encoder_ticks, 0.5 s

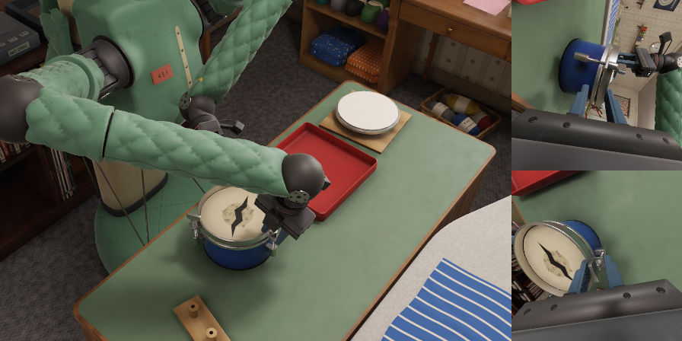R joints -43 138 41 96 -49 87 -54, 752 -332 971, -25 2 -97, 97 -4 -25, 28. L joints 135 -2 -119 131 25 -73 46, 556 -261 958, 82 -52 -23, 19 -12 97, 30. Torso joints 452. Base. Camera 1177 -961 1926, -42 56 -71, 79 61 1
1558,3620,2512,3141,1494,3033,1433,28,3582,2023,696,3544,2327,1223,2576,30,452,0,0,2048

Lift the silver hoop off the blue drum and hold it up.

1607,3638,2525,3094,1537,3110,1417,0,3582,2023,696,3544,2327,1222,2576,30,452,0,0,2048
